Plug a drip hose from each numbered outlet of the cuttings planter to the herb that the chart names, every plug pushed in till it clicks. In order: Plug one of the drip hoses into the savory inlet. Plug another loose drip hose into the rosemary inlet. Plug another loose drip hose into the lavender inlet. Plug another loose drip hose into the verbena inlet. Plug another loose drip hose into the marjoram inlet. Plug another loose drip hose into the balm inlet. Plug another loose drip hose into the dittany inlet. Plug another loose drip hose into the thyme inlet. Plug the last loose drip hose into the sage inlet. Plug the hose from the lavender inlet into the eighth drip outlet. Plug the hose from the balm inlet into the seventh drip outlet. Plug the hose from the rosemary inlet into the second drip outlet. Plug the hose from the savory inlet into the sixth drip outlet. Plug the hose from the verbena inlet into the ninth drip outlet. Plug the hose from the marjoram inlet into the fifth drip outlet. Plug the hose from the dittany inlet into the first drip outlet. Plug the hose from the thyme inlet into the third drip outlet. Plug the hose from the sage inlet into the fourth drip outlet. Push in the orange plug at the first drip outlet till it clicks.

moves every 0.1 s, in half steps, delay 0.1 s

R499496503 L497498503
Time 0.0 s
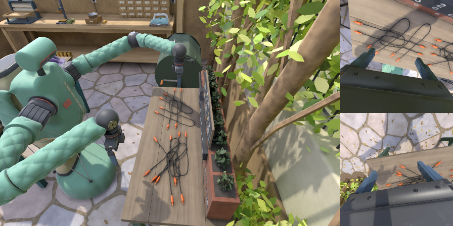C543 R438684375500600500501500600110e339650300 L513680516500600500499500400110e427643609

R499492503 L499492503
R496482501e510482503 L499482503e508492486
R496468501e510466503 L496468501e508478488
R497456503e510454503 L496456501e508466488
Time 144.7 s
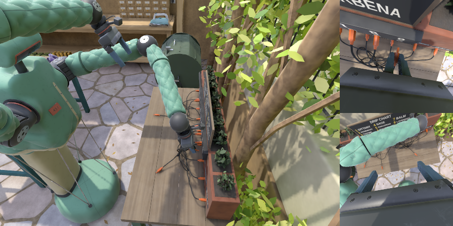C543 R451598438550586496493500400110e377533324 L530701390537593497492500400013e464610503

hold
L498496501
hold
hold
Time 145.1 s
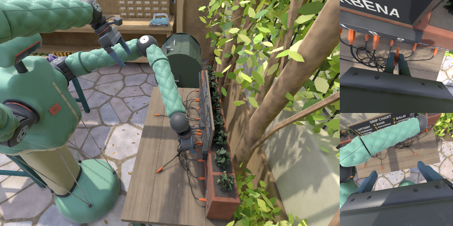C543 R452598438550587496493500400110e377533324 L530701390537593497492500400013e464610503

L509504501499500496500
L520512501500500494500
L522510501
L519502499
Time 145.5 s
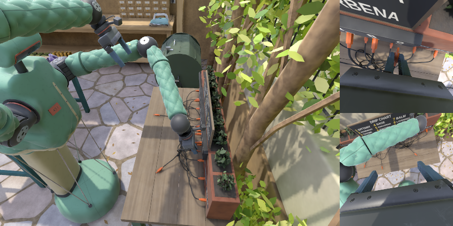C543 R451598438550587496493500400110e377533324 L533703389540592497492500400013e465612502

L518498502
L516496503
L519494499498500501500
L519496499
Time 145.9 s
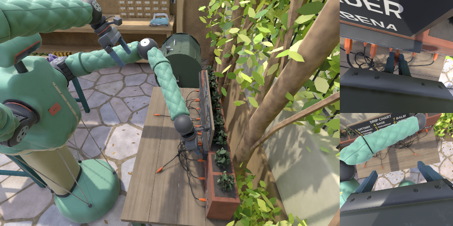C543 R451598438550586496493500400110e377533324 L536703389539592498493500400013e465614501

L515496499
L515496499498500494500
L513496500498500488500e501502491
L513498500497500486500e501500491
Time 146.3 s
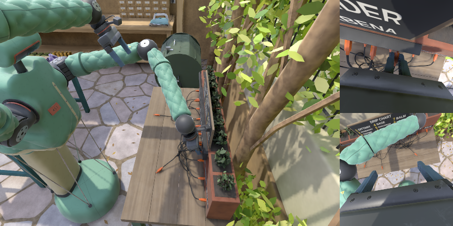C543 R451598438550586496493500400110e378533324 L537704389540592498493500400013e465614500

L511496500498502490500e502504493
hold
hold
hold
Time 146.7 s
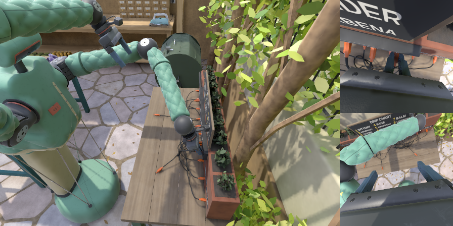C543 R452598438550587496493500400110e378533324 L538704389543590497493501400013e465613500

L504496500
L506496500499500496500
L508496499
hold
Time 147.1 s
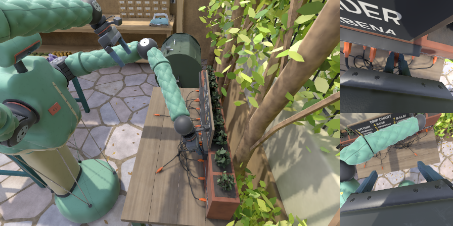C543 R451598438550586496493500400110e378533324 L538704389543590497493501400013e465613500

hold
L503496501
L500496500499500498513
L498496501499500498500
hold
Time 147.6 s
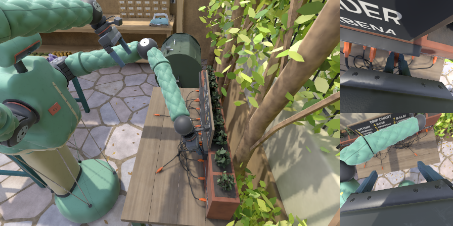C543 R452598438550587496493500400110e378533324 L538704389543590498493501400022e465613500

hold
L497492503
L489478504
L476462505500504500500
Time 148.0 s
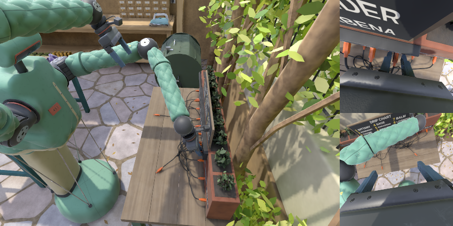C543 R452598438550587496493500400110e377533324 L538703389544590497493500400026e465611501

L455462504499522503500e497490527
L434474501500544506500e497496544
L423490501502560510500e500512551
L423500499504568511500e504528550
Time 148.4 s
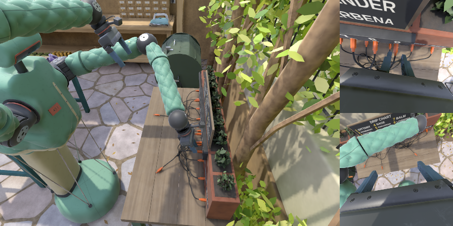C543 R451598438550586496493500400110e377533324 L527697389540591488471500404026e463608511

L434508499505568509500e506538540
L441508496505570509500e507542531
L449510495508570510500e509546518
L454508496507570508500e510546509
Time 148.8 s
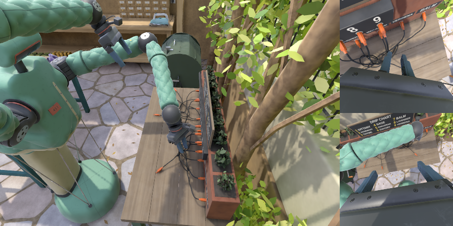C543 R452598438550587496493500400110e377533324 L513699389524594476428501431026e464614519

L456510495508568505500
L458514496510568505500
L458522496510568505500e510548488
L456532495510570503500e510546481
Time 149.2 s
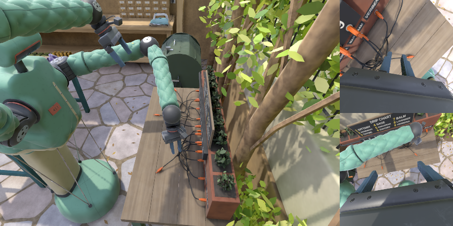C543 R451598438550586496493500400110e377533324 L505702388507597475403500476026e465621519

L457534494511568500500e510544475
L457536494510568498500e509542473
L458534496509568497500e509536467
L456536497509570497500e508534465
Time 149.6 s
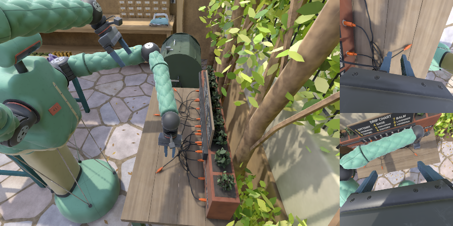C543 R451598438550587496493500400110e377533324 L496710386495598482403500526026e467628515

L456534497509570495500e506528466
L458534496509568495500
L461538498508566493500
L466540495505560492500e504524471
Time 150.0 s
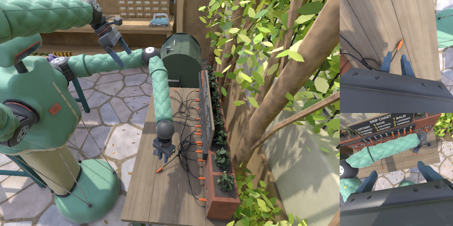C543 R451598438550587496493500400110e377533324 L487718385492599492430500571026e468632509

L482542498504538494500
L500538500
L504524500500502500500
L501508502
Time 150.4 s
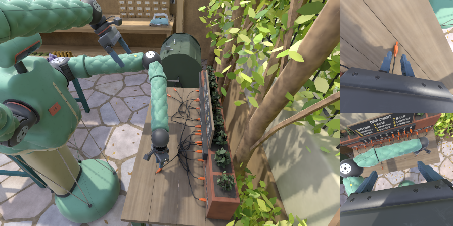C543 R451598438550586496493500400110e377533324 L485728384494600496448500585026e468636505

hold
hold
hold
hold
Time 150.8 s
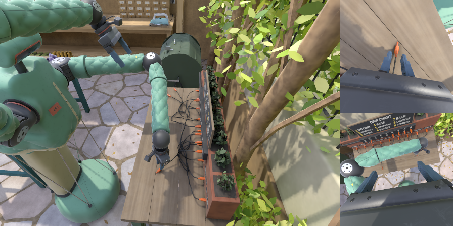C543 R451598438550587496493500400110e377533324 L485728384494600496448500585026e468636506

L496508501502498495500
L496522500505494490500
L493534498508490488500
L493538498508490488500e501506468
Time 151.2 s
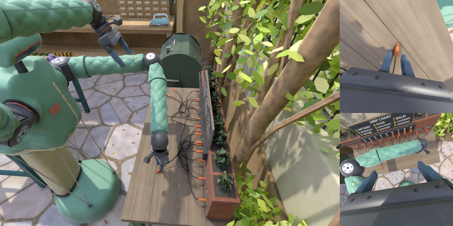C543 R451598438550587496493500400110e377533324 L484732384498600499445500584026e469636502

L493534498505494492500
L496524501
L497514503
hold
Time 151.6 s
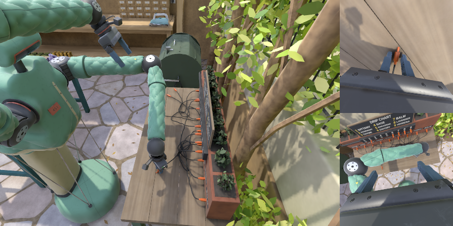C543 R451598438550586496493500400110e378533324 L483739383503600502442500582026e469637499

L499496503
L499496503499500498474
hold
hold
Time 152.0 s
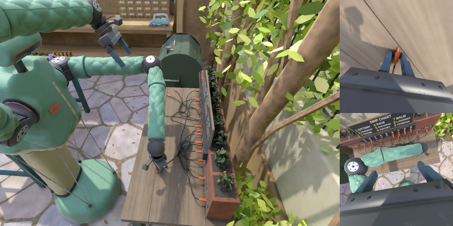C543 R451598438550587496493500400110e378533324 L484739384503600502442500582013e469637499

hold
hold
hold
L498476501
L499450503500498500500
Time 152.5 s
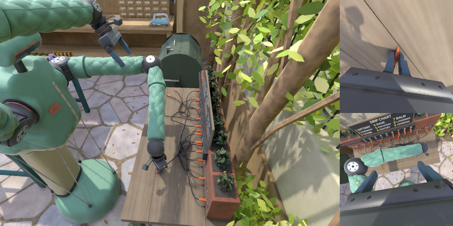C543 R452598438550587496493500400110e378533324 L484737384503600502442500582013e469636500

L497422510500492500500e497464514
L499410520499482503500e495454521
L515426539498462505500
L533450560496440506500
